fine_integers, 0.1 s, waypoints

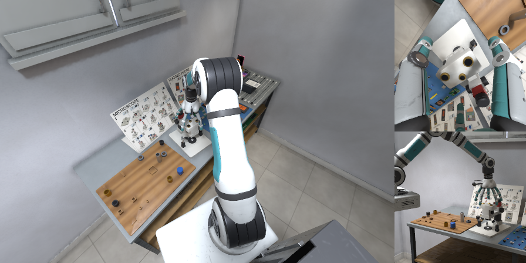R 639 -152 218, 3 1 -100, 98 22 3, 158, tips 0 -90 147, 86 -28 147, 53 72 147, -52 72 147, -86 -28 146. Base. Camera 12 149 904, 58 -31 -75, -48 -88 0
63862,-15218,21844,19585,24377,411,15810,0,-9004,14693,8600,-2788,14651,5257,7218,14674,-5249,7247,14694,-8601,-2802,14648,0,0,0

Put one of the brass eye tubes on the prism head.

63853,-15116,22144,19490,24281,371,15810,0,-8694,14694,8486,-2727,14657,5274,7253,14668,-5256,7277,14686,-8484,-2741,14656,7,-10,0
